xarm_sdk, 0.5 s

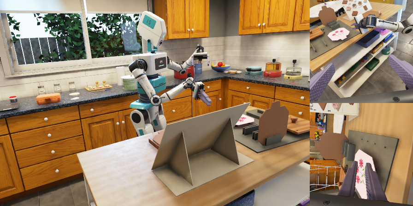R 634 -246 117, 71 -56 -42, -33 26 -91, 18. L 404 280 313, 28 -82 -50, -95 -30 -3, 128. Base. Camera 1019 -1626 535, -49 83 -28, 87 49 -6
right.set_servo_cartesian([633.8, -246.0, 116.6, -114.6, -0.1, -128.2])
right.set_gripper_position(122)
left.set_servo_cartesian([404.5, 280.0, 313.2, -176.6, -59.7, -75.3])
left.set_gripper_position(850)
base.move(0.0, 0.0, 0.0)

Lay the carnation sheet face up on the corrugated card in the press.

right.set_servo_cartesian([683.6, -166.6, 59.1, -114.7, 0.1, -128.8])
left.set_servo_cartesian([404.5, 280.1, 313.2, -176.7, -59.8, -75.3])
base.move(0.1, 0.0, 0.0)
